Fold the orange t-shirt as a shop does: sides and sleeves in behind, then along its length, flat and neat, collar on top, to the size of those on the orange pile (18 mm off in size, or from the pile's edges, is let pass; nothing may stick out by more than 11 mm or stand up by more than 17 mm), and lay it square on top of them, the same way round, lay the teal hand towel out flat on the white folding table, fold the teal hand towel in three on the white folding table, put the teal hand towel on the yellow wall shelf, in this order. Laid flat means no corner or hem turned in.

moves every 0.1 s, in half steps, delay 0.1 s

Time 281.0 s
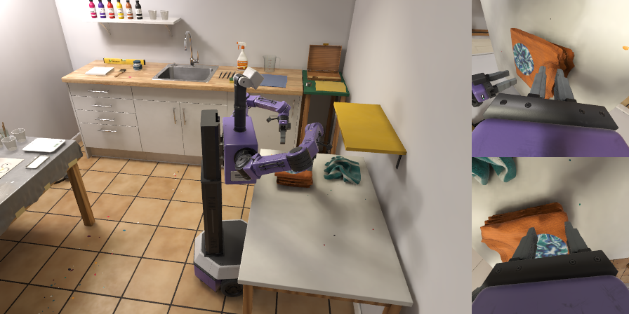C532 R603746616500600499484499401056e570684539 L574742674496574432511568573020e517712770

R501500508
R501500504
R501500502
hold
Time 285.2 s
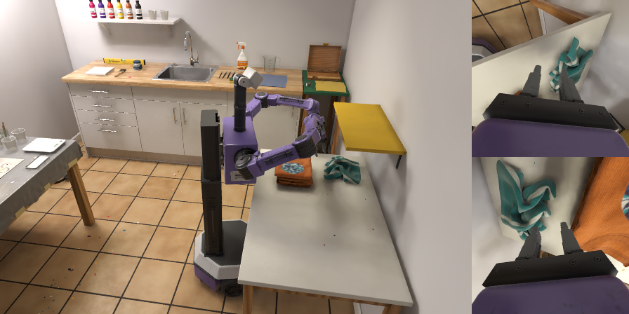C532 R624743646533594503407533483041e580683565 L640748700532585459575451455037e547707759

R509502516504520494500 L538510507509528476500
R508502512503516495500 L529506505506520481500
L520506504504514486500
R503500503501506497500
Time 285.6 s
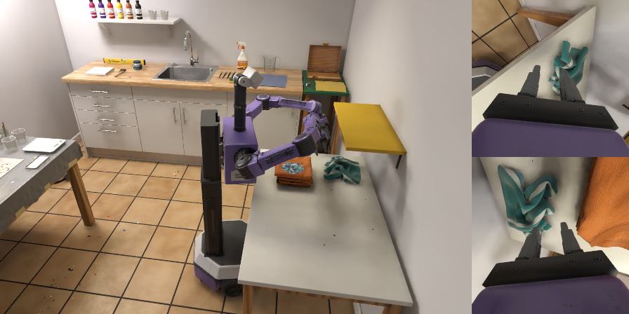C532 R626743649537593501407537495041e581683568 L646750701536583457558444441040e550710758

L504502501501504496500
hold
hold
hold
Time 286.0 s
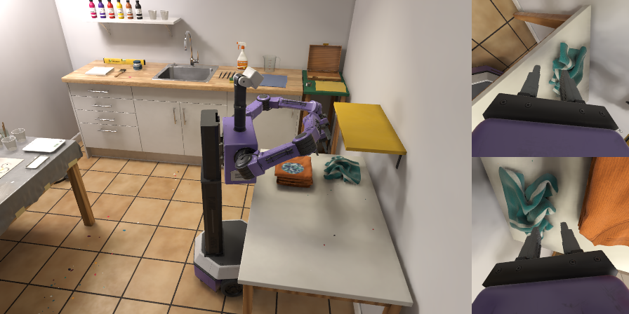C532 R627743649538593501407538498041e581683569 L648750701538582457554442439040e550711758

L503502497497502499500
L507506496495504497500
L514512491492506494500
L520518489487510492500
L527524485482512489500
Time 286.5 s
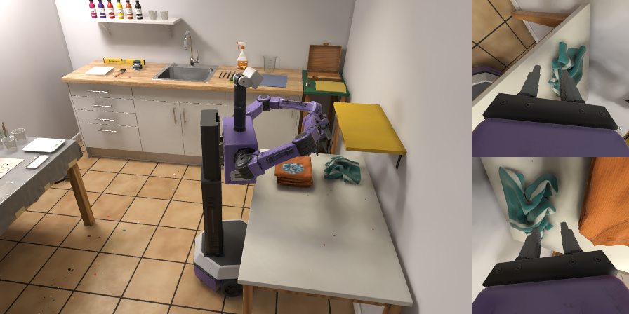C532 R627743649538593501407538498041e581683569 L649751700538580454552440439040e550712758

L532530481478516484497
L538536479473518481500
L539538479472520480500
L541540476470520480500
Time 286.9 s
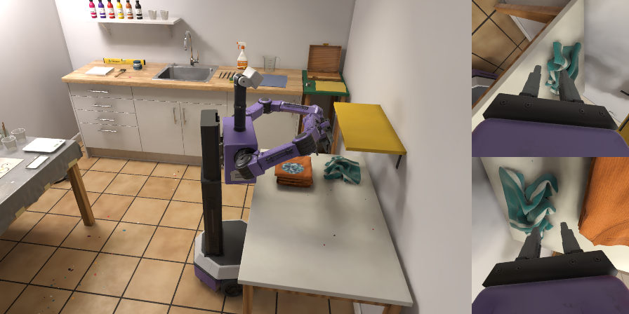C532 R627743649538593501407538498041e581683569 L653756698540572443543430442037e552717757

L539540477473518481500
L536538474475516483500
L531534473481512485500
L527530472486508490500
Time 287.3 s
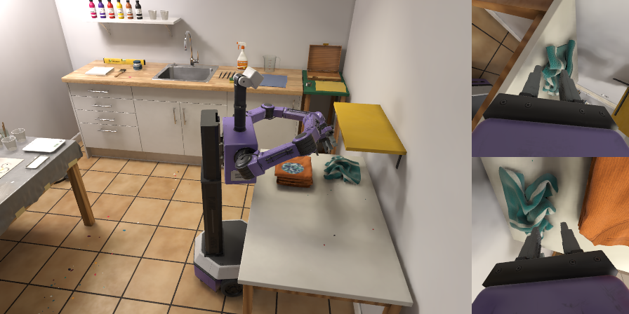C532 R627743649538593501407538498041e581683569 L660762694539558428529418450037e557725753

L523526474491506492500
L517522475
L514516479
L509512482
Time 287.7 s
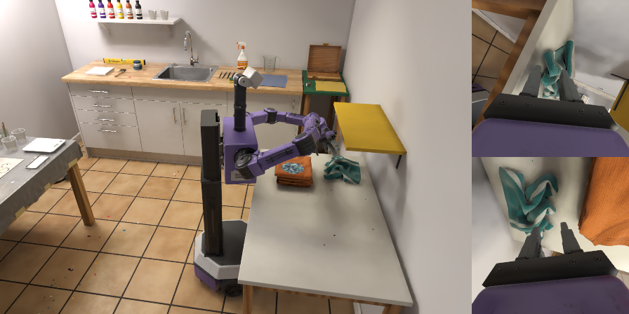C532 R627743649538593501407538498041e581683569 L664767690538551423523414454037e561730748

L505508488
L502506493
hold
hold
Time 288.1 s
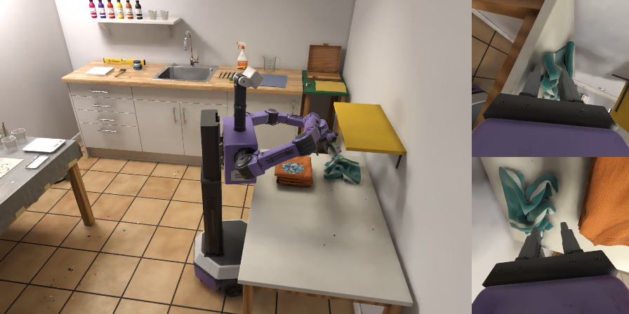C532 R627743649538593501407538498041e581683569 L665768687538551423522414455037e562731747

hold
L500498500
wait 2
L499500498498500501500
L501500496
L501502491
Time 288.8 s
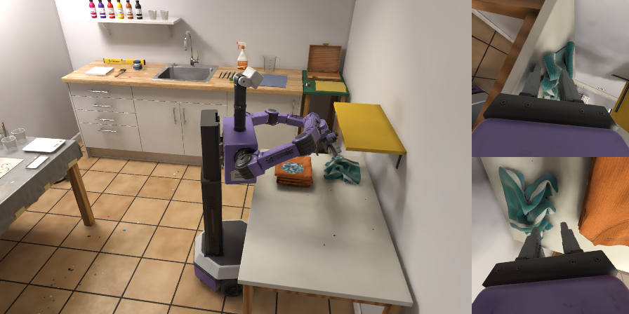C532 R627743649538593501407538498041e581683569 L665768687538551423522414455037e562731747

L505502488
L505502484
L509502482
L511500482
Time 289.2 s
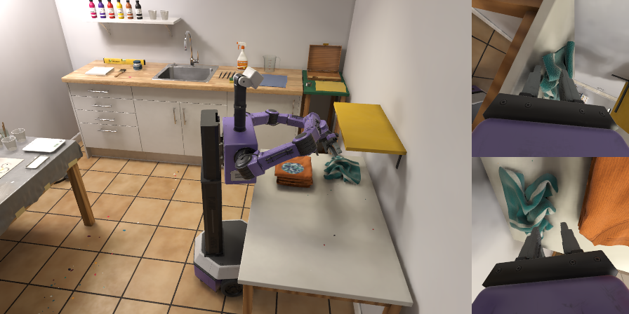C532 R627743649538593501407538498041e581683569 L666769686538550422523413455037e563731746

L512500484
L513498483
L513498483
L514498485
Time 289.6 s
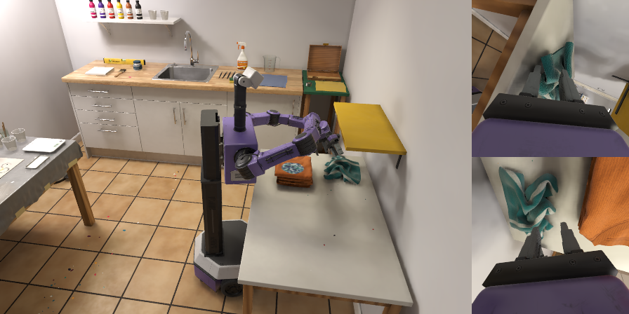C532 R627743649538593501407538498041e581683569 L667769683538550422522413455037e565731744

L513500487
L510500491
L508500493
hold
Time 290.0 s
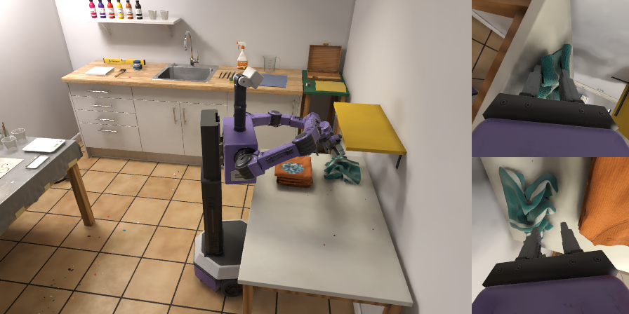C532 R627743649538593501407538498041e581683569 L669769681538550422523413455037e567731741

hold
hold
hold
L501498502497506499494
L503498501495512497489
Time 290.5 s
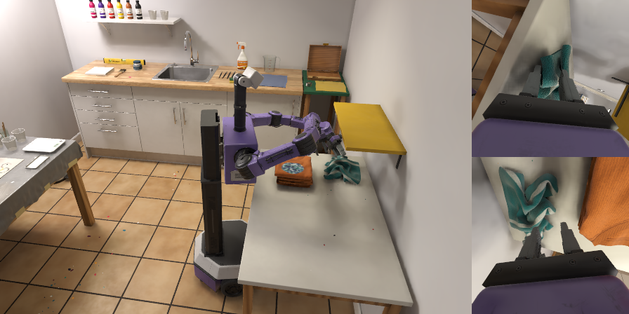C532 R627743649538593501407538498041e581683569 L670769680538550422523413455037e568731740

L503500501493518498500
L504500499493520498494
L504500501493520498500
L504500501492520496495
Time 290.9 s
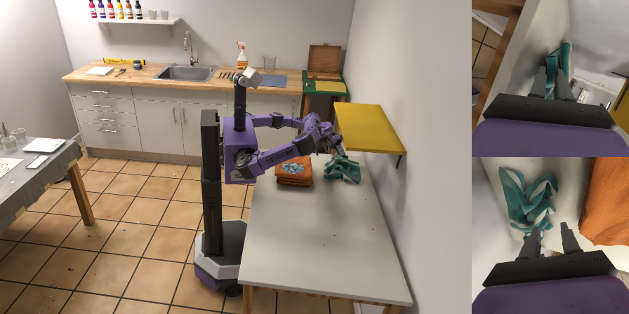C532 R627743649538593501407538498041e581683569 L671769680532547418518412456020e570733736

L504500501492520496500
L502500499492520496500
hold
L497500499
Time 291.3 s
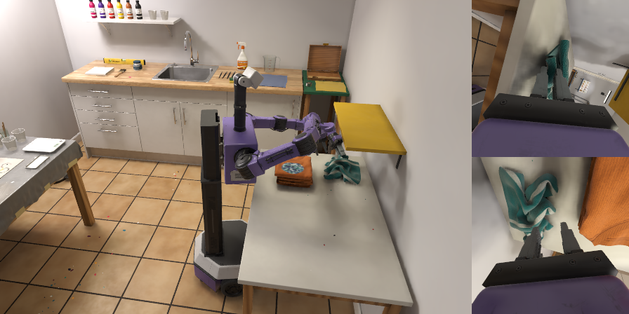C532 R627743649538593501407538498041e581683569 L671769681524543413512410458016e575733726

hold
hold
hold
hold
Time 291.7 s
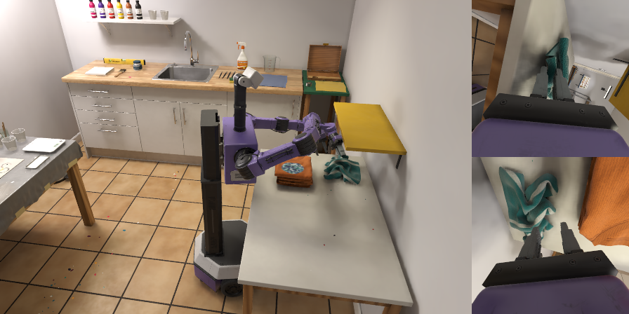C532 R627743649538593501407538498041e581683569 L671769680521542412510409459016e577733722

L500500500500500500494
hold
hold
hold
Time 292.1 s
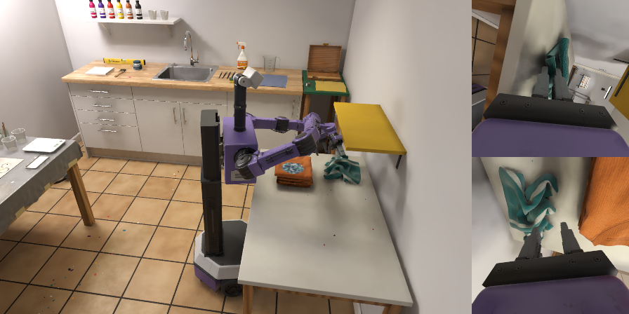C532 R627743649538593501407538498041e581683569 L671769680521542412510409459013e577733722

L500500500500500500494
hold
L500498500500500500495
L500498500500500500495
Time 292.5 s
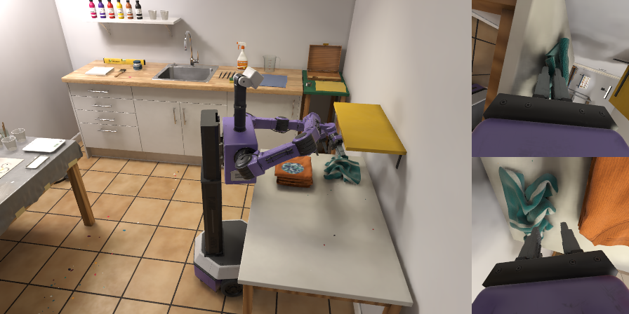C532 R627743649538593501407538498041e581683569 L671769681521542412510409459010e577733722

L499498498500500500495
hold
L500500500
hold
